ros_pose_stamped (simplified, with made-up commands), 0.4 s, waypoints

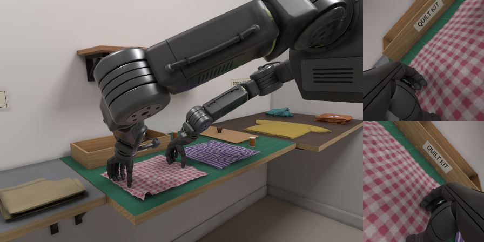R 544 99 12, 1 0 -100, 99 12 1, 51, tips 13 6 104, 18 67 105, 3 70 105, -10 69 102, -23 70 92. L 542 311 12, 1 0 -100, -99 12 -1, 51, tips 12 -6 104, 18 -68 105, 3 -71 105, -11 -69 102, -23 -70 92. Base. Camera -119 656 336, 73 -65 -19, -67 -75 -2
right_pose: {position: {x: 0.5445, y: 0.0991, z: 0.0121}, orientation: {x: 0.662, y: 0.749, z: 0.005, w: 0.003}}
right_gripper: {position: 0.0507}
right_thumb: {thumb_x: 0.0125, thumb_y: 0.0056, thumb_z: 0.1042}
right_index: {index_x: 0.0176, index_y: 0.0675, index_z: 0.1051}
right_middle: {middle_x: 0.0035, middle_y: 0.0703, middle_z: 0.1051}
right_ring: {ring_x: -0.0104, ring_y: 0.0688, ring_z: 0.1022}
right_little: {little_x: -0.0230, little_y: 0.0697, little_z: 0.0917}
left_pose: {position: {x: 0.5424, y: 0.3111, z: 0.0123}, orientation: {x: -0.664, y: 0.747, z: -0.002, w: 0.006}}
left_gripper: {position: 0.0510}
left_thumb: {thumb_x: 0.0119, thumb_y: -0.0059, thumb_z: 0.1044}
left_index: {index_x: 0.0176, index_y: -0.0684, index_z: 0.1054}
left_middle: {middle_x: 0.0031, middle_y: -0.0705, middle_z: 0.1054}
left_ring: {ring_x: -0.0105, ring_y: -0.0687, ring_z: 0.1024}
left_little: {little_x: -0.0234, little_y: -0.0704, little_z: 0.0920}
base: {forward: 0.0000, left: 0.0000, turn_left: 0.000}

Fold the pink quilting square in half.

right_pose: {position: {x: 0.5451, y: 0.0988, z: 0.0092}, orientation: {x: 0.663, y: 0.749, z: 0.006, w: 0.005}}
right_gripper: {position: 0.0321}
right_thumb: {thumb_x: 0.0125, thumb_y: 0.0077, thumb_z: 0.1042}
right_index: {index_x: 0.0176, index_y: 0.0595, index_z: 0.1051}
right_middle: {middle_x: 0.0035, middle_y: 0.0636, middle_z: 0.1051}
right_ring: {ring_x: -0.0104, ring_y: 0.0606, ring_z: 0.1023}
right_little: {little_x: -0.0230, little_y: 0.0613, little_z: 0.0918}
left_pose: {position: {x: 0.5425, y: 0.3117, z: 0.0100}, orientation: {x: -0.665, y: 0.747, z: -0.002, w: 0.005}}
left_gripper: {position: 0.0305}
left_thumb: {thumb_x: 0.0129, thumb_y: -0.0115, thumb_z: 0.1044}
left_index: {index_x: 0.0176, index_y: -0.0604, index_z: 0.1055}
left_middle: {middle_x: 0.0031, middle_y: -0.0650, middle_z: 0.1054}
left_ring: {ring_x: -0.0105, ring_y: -0.0606, ring_z: 0.1024}
left_little: {little_x: -0.0234, little_y: -0.0635, little_z: 0.0921}
base: {forward: 0.0000, left: 0.0001, turn_left: 0.000}
